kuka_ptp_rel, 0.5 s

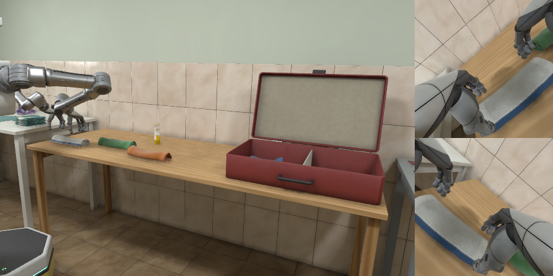R joints 75 51 -107 134 21 -76 112, 515 -99 107, 0 0 -100, 99 11 0, 69, tips 12 8 134, 25 93 136, 6 94 135, -11 94 131. L joints 69 48 -98 134 22 -82 108, 514 81 107, 0 1 -100, -100 10 0, 70, tips 12 -8 134, 24 -94 136, 7 -94 135, -12 -94 131. Torso joints 743. Base. Camera -894 -1730 518, 88 42 -22, 43 -90 3

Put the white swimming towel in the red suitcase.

R: PTP_REL {A1 1.07, A2 -0.10, A3 -0.53, A4 -1.84, A5 2.26, A6 3.41, A7 -0.68}
R: GRIP(85.5)
R: SET_thumb({thumb_x -1.1, thumb_y -9.3, thumb_z -0.5})
R: SET_index({index_x 0.9, index_y 10.2, index_z -0.8})
R: SET_middle({middle_x 0.0, middle_y 9.2, middle_z 0.0})
R: SET_ring({ring_x 0.0, ring_y 9.4, ring_z 0.0})
L: PTP_REL {A1 0.39, A2 -0.01, A3 0.71, A4 -1.82, A5 3.10, A6 2.64, A7 -1.49}
L: GRIP(84.7)
L: SET_thumb({thumb_x -1.7, thumb_y 8.9, thumb_z 0.0})
L: SET_index({index_x 0.0, index_y -9.4, index_z 0.0})
L: SET_middle({middle_x -0.1, middle_y -8.5, middle_z 0.0})
L: SET_ring({ring_x 0.1, ring_y -9.2, ring_z -0.6})
